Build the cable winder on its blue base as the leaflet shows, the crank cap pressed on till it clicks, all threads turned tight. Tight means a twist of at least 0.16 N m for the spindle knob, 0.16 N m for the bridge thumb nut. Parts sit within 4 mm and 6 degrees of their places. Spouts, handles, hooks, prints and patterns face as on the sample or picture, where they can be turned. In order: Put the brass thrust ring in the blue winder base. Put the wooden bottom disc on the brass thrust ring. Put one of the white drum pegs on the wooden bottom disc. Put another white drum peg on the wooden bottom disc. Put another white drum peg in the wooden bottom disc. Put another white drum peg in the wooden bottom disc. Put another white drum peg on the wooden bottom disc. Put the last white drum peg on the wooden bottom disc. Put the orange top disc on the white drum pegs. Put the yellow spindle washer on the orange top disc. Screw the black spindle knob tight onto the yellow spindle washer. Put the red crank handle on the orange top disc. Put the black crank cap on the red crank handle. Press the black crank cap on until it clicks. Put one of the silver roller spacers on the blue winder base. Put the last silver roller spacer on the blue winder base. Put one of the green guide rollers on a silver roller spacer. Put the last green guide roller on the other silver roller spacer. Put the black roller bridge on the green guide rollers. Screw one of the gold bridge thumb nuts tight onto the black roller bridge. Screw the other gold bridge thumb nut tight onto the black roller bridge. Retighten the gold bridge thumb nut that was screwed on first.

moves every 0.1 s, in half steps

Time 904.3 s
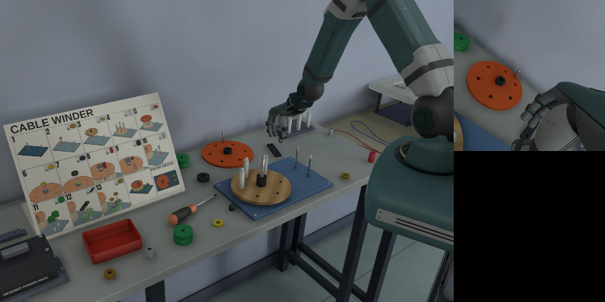C529 R546664568499600501452499588029t515525624i524569625m506569625e583532510

R552500595500518500500
R552500595502516499500
R552498595502516499500
R554500594500516500500
R552500595500514500500
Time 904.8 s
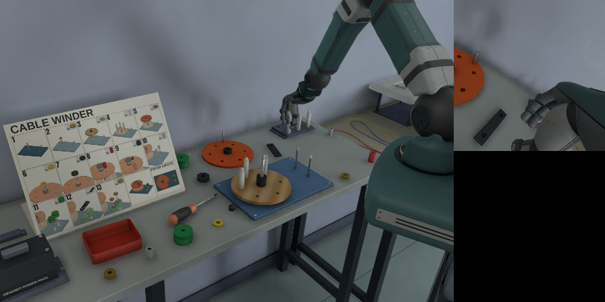C529 R561664595499600500468500595029t515525624i524569625m506569625e590539519

R552500595502514499500
R551500593502514499500
R552500592500512500500
R552498592500512500500
R552500595502512499500
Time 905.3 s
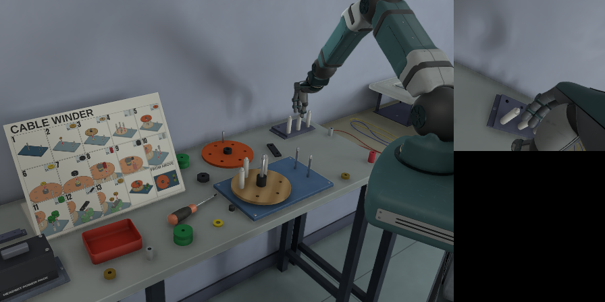C529 R573664618500600500479500598029t515525624i524569625m506569625e597550528

R551502593502510499500
R551504591502510499500
R545506580503508500500
R537508568503508500500
R527510550
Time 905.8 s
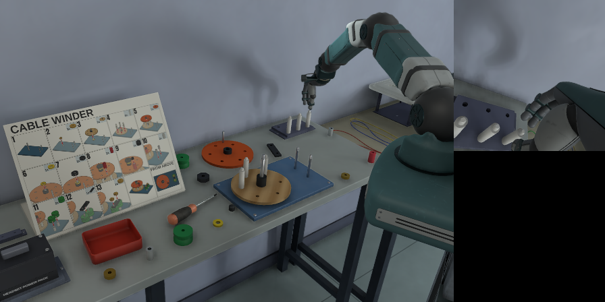C529 R585665642500600500487500599029t515525624i524569625m506569625e602568536

R519510534500504500500
R511508519
R505506509
hold
hold
hold
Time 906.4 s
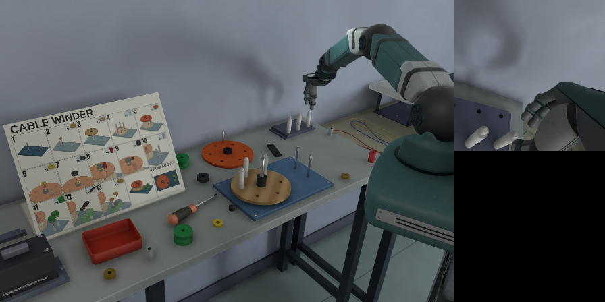C529 R587667645500600500489500599029t515525624i524569625m506569625e604576538

R501510502
R501518502
R503528500
R500532500
R500536500
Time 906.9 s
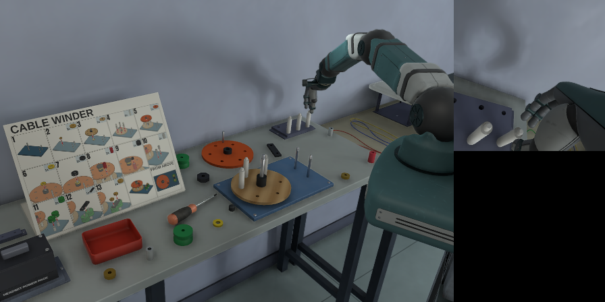C529 R588672645500600500489500599029t515525624i524569625m506569625e604581539

R500534500
R500526500
R500514500
R500508500
R500502500
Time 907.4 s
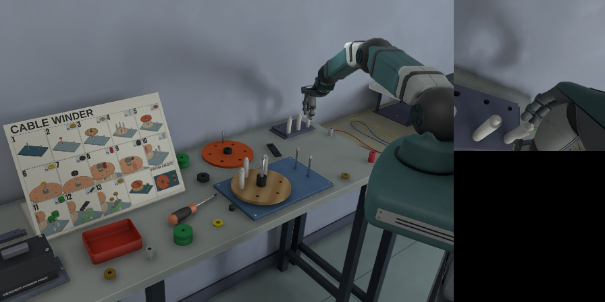C529 R588678646500600500489500599029t515525624i524569625m506569625e604586539

hold
hold
hold
Rt500504500i500496500m500495500
hold
Ri500496500m500495500
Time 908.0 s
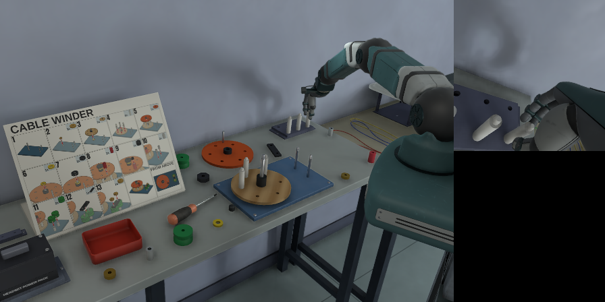C529 R588678645500600500489500599022t515528624i524566625m506565625e604586539

Rt500503500i500495500m500495500
Rt500503500m500495500
Ri500495500m500495500
Rt500503500i500495500m500495500
Rt499503500i500495500m500495500
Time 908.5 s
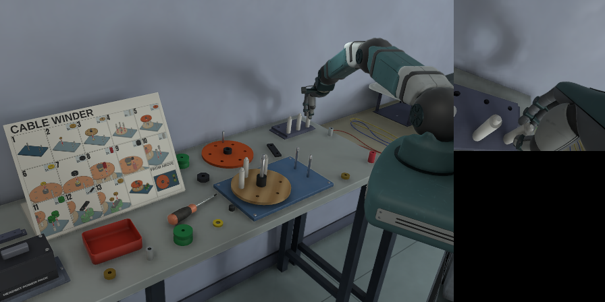C529 R588678645500600500489500599012t516531624i524559626m506558626e604586539

Rt499503500i500495500m500495500
Rt500503499i500498499m500498499
Rt501511497i499496498m500496497
Rt502519493i498493496m500493495
Rt502520493i498491497m499491496
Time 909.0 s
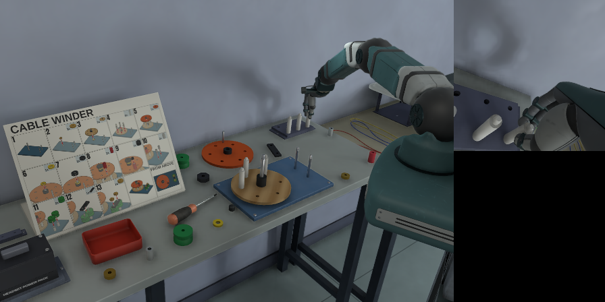C529 R588678646500600500489500599008t516534624i524557625m506556625e604586539

Ri498490497m499490496
hold
hold
Ri498490496
R500496500
R502480499
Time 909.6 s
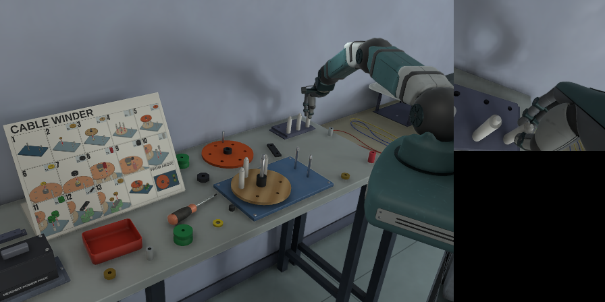C529 R588678646500600500489500599007t516534624i524557625m506555625e604585539

R500462497
R497440490
R490424482500498500500
R484414466500496500500
R477412449500496500500
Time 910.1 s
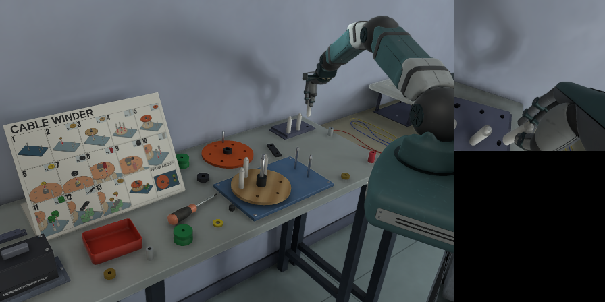C529 R586664643500600500488500599007t516534624i524557625m506555625e603567536

R468416432500494500500
R464428421500492500500
R459442412500492500500
R456454406498490501500
R454468403497490500500
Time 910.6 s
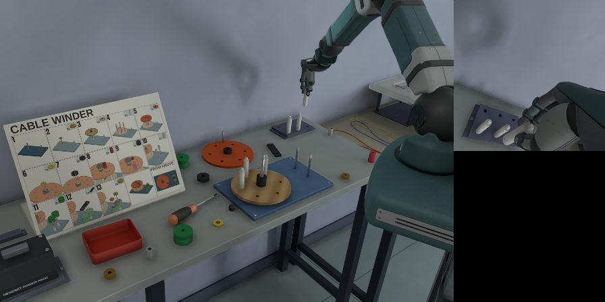C529 R577644620500600502481498598007t516534624i524557625m506555625e600540522

R451478400499488498500
R451488397500486500500
R450494395500486500500
R449498397497486500500
R450500398497486500500
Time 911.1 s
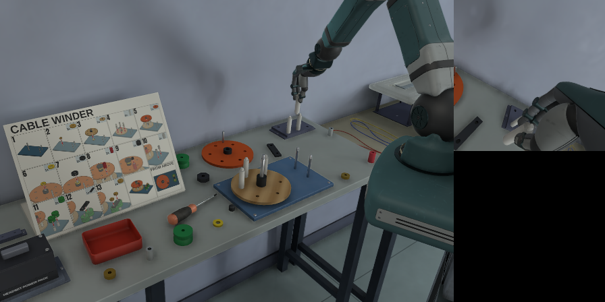C529 R565641593500600502469498595007t516534624i524557625m506555625e596525508

R450502398498484501500
R450502395500482500500
R450502395500482500500
R449500397498482501500
R449500397498480501500
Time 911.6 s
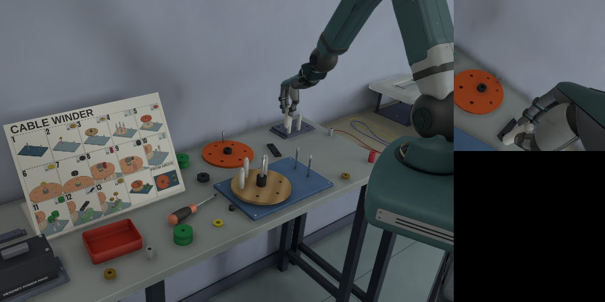C529 R552641566499600502454498589007t516534624i524557625m506555625e593518495

R449500397500478500500
R450502395500478500500
R447500395498476501500
R447500395497474500500
R447504395497474500500
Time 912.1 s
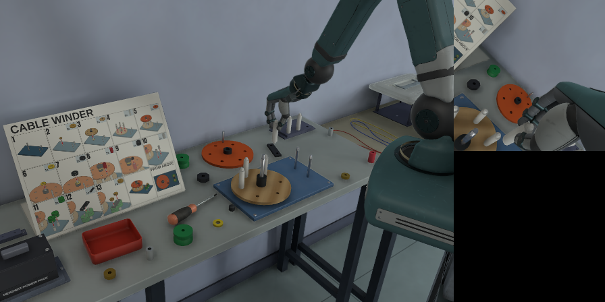C529 R540641539499600502436498577007t516534624i524557625m506555625e590513483

R451520400498474501500
R456542409498476501500
R464572431498482501500
R473592452498486501500
R482594470
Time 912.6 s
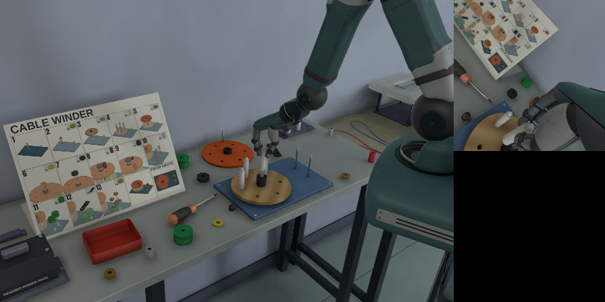C529 R531655519498600502423498564007t516534624i524557625m506555625e577519485

R490582482500496500500
R495562491
R497542497
R499526498
R499512498500500500500
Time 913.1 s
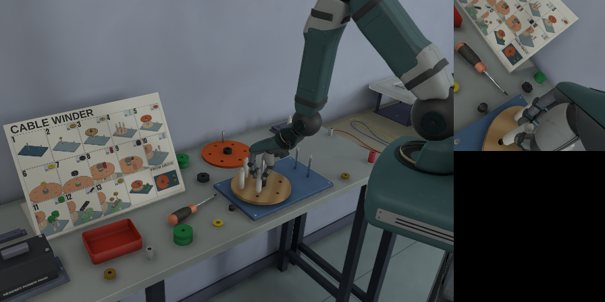C529 R529670517498600502422498562007t516534624i524557625m506555625e565531493

R500504500
hold
hold
hold
hold
R499504498
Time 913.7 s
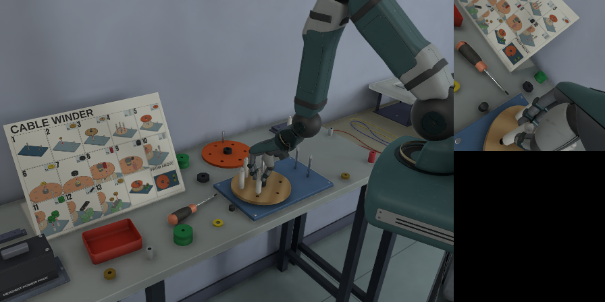C529 R529670517498600502422498562007t516534624i524557625m506555625e565531493

R499506498
R499506498501500502500
R500506500
R500508500
R500510500
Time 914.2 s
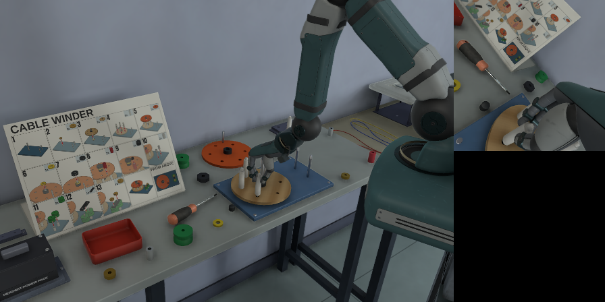C529 R529672516497600502422497562007t516534624i524557625m506555625e563533494

R502512499
R502510499
R500504500
Rt500518494i498489496m500492496
hold
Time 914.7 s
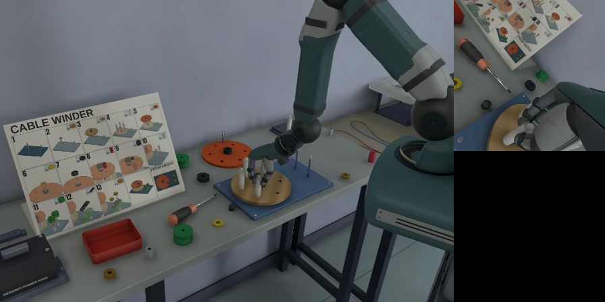C529 R529674516497600502422497562007t516534624i524557625m506555625e562534495

hold
R500506500
R498510501
R497514500
R497514500
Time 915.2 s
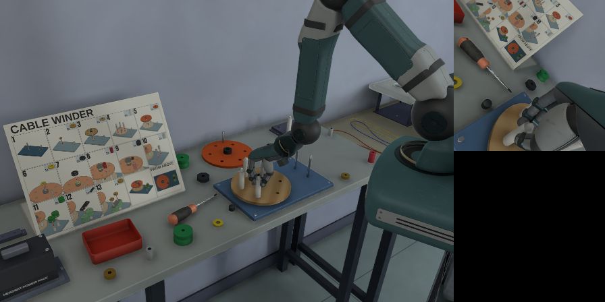C529 R529675516497600502422497562007t515534624i524556625m506555625e562535495

R499512498
hold
R500508500
hold
Rt501514496i498492497m500494497
R500502500t500505499i499497499m500498499
R500496500t500499500i500501500m500501500
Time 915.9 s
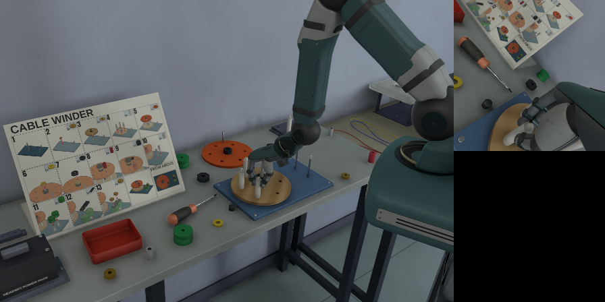C529 R529675516497600502422497562008t515533624i524557625m506555625e562536495

R500496500t500497500i500503500m500503500
Rt500495500i500505500m500505500
R500498500t500490500i501512500m500514500
Rt500494500i500511500m500515500
Rt500498500i499506500m500508500
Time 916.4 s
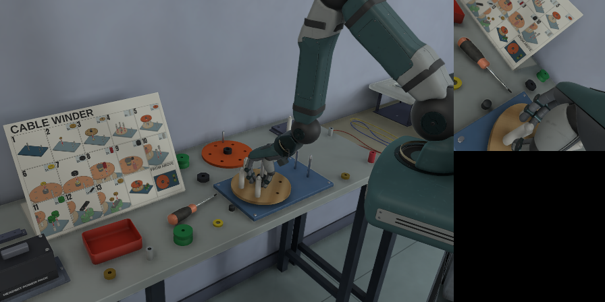C529 R529674516498600502422497562028t515524624i525568625m506568625e562535495

Rm500501500
R500498500t500500501
R498482501
R500464503500502500500
R502444512500504500500
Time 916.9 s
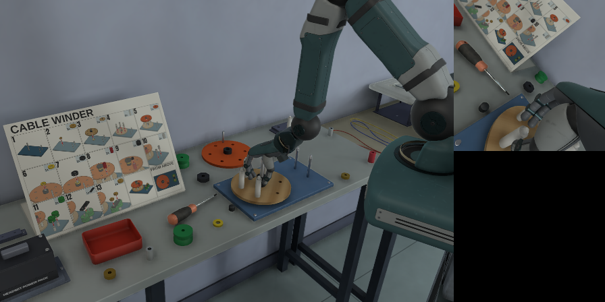C529 R529671517497600502422497562030t515524625i524569625m506569625e564532493

R504432523500506500500t500500499
R506426544500510500500
R510432565499514498500
R515454585499518498500
R519480599500520500500
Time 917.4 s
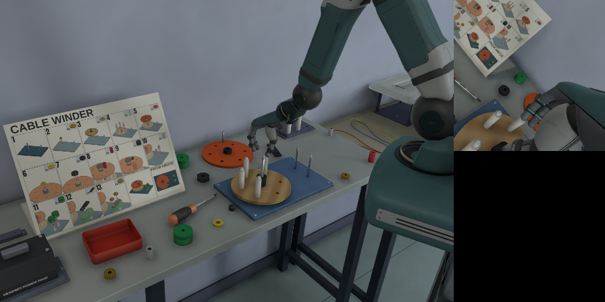C529 R531654530498600502429497570030t515524624i524569625m506569625e578520489

R523494607500522500500
R526500607500520500500
R529500604502520499500
R533500603500518500500
R536500604500518500500
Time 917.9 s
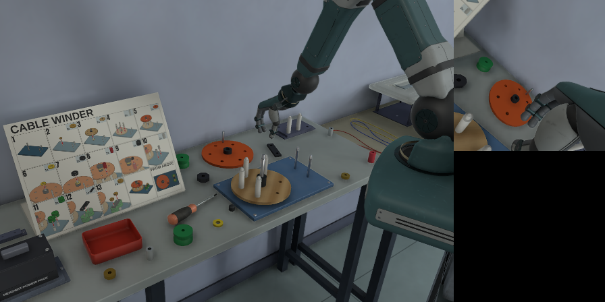C529 R537653558498600501444498583030t515524624i524569625m506569625e582524500

R536500604500518500500
R539500604500516500500
R542498601502516499500
R543498600502516499500
R545500599500516500500
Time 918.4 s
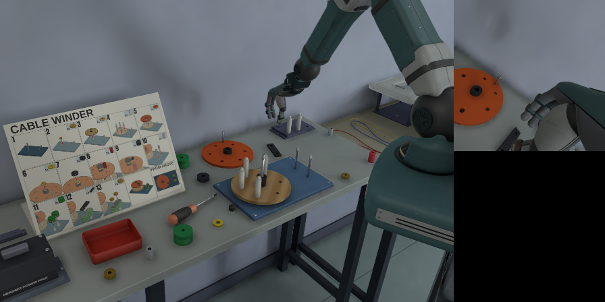C529 R547653584499600501457499590030t515524624i524569625m506569625e586531511

R546500597500516500500
R549500598502514499500
R552500595502514499500
R554504594500514500500
R554508591500514500500
